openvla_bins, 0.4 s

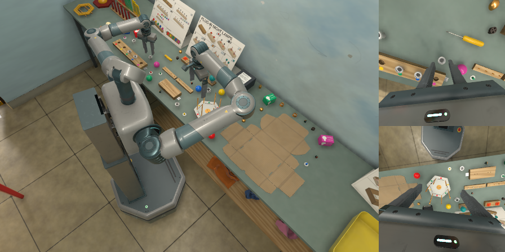R 46 -218 1382, -1 52 85, -43 -77 47, 128. L -296 -551 1844, -1 52 85, 94 30 -17, 44. Base. Camera 1364, 1 -52 -85

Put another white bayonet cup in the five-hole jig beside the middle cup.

128 128 128 128 128 128 255 128 141 151 128 128 128 87 128 128 128
